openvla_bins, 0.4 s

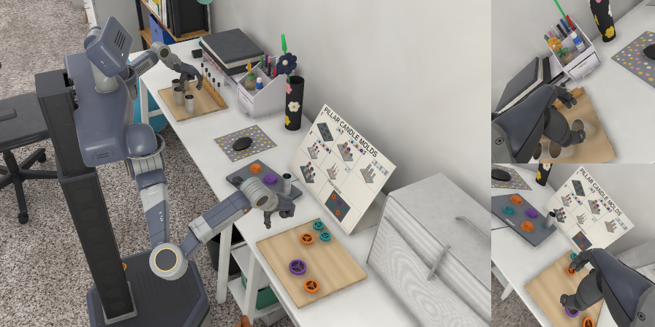R 99 178 1582, 1 76 65, 70 -47 54, 57, tips 15 10 125, 23 82 125, 7 82 125, -10 40 66, -21 39 59. L -244 -337 2211, 1 77 64, -88 31 -36, 54, tips 15 -12 124, 24 -81 126, 6 -81 125, -10 -40 66, -22 -39 59. Base. Camera 1323, -1 -76 -65

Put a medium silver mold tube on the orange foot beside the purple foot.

128 128 128 128 128 128 151 128 128 128 128 128 128 128 128 128 128 128 128 128 128 128 114 128 152 129 122 122 143 128 128 128 128 128 128 128 128 128 128 128 128 128 128 128 128 128 128
